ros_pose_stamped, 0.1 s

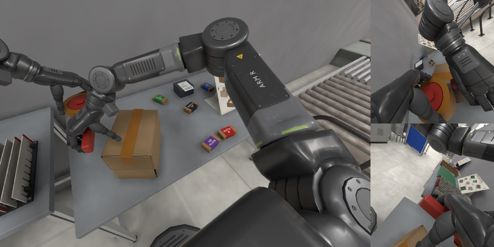R 452 61 279, -6 7 -100, 4 100 7, 86, tips 28 -28 116, 21 73 125, 4 72 125, -12 73 122, -27 72 108. L 582 47 350, -1 -2 -100, -10 99 -2, 96, tips 15 15 122, 22 -105 124, 4 -102 126, -13 -101 122, -27 -93 108. Base. Head -32 46. Camera 69 -43 670, 58 -37 -73, -53 -85 1
right_pose: {position: {x: 0.4517, y: 0.0609, z: 0.2791}, orientation: {x: -0.018, y: -0.999, z: -0.037, w: 0.028}}
right_gripper: {position: 0.0860}
right_thumb: {thumb_x: 0.0283, thumb_y: -0.0284, thumb_z: 0.1158}
right_index: {index_x: 0.0212, index_y: 0.0726, index_z: 0.1252}
right_middle: {middle_x: 0.0041, middle_y: 0.0725, middle_z: 0.1255}
right_ring: {ring_x: -0.0125, ring_y: 0.0729, ring_z: 0.1218}
right_little: {little_x: -0.0271, little_y: 0.0717, little_z: 0.1084}
left_pose: {position: {x: 0.5823, y: 0.0465, z: 0.3495}, orientation: {x: 0.052, y: -0.999, z: 0.012, w: 0.006}}
left_gripper: {position: 0.0960}
left_thumb: {thumb_x: 0.0150, thumb_y: 0.0145, thumb_z: 0.1222}
left_index: {index_x: 0.0222, index_y: -0.1053, index_z: 0.1243}
left_middle: {middle_x: 0.0036, middle_y: -0.1024, middle_z: 0.1257}
left_ring: {ring_x: -0.0129, ring_y: -0.1005, ring_z: 0.1223}
left_little: {little_x: -0.0267, little_y: -0.0927, little_z: 0.1078}
base: {forward: 0.0000, left: 0.0000, turn_left: 0.000}
head: {pan: -0.560, tilt: 0.803}

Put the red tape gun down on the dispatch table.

right_pose: {position: {x: 0.4526, y: 0.0660, z: 0.3040}, orientation: {x: -0.017, y: -0.999, z: -0.037, w: 0.028}}
right_gripper: {position: 0.0862}
right_thumb: {thumb_x: 0.0287, thumb_y: -0.0288, thumb_z: 0.1158}
right_index: {index_x: 0.0214, index_y: 0.0727, index_z: 0.1253}
right_middle: {middle_x: 0.0041, middle_y: 0.0725, middle_z: 0.1258}
right_ring: {ring_x: -0.0127, ring_y: 0.0721, ring_z: 0.1214}
right_little: {little_x: -0.0279, little_y: 0.0746, little_z: 0.1090}
left_pose: {position: {x: 0.5820, y: 0.0465, z: 0.3510}, orientation: {x: 0.052, y: -0.999, z: 0.012, w: 0.006}}
left_gripper: {position: 0.0884}
left_thumb: {thumb_x: 0.0152, thumb_y: -0.0318, thumb_z: 0.1263}
left_index: {index_x: 0.0182, index_y: -0.0813, index_z: 0.1283}
left_middle: {middle_x: 0.0056, middle_y: -0.0854, middle_z: 0.1247}
left_ring: {ring_x: -0.0110, ring_y: -0.0958, ring_z: 0.1231}
left_little: {little_x: -0.0274, little_y: -0.0954, little_z: 0.1064}
base: {forward: 0.0000, left: -0.0001, turn_left: 0.000}
head: {pan: -0.558, tilt: 0.803}
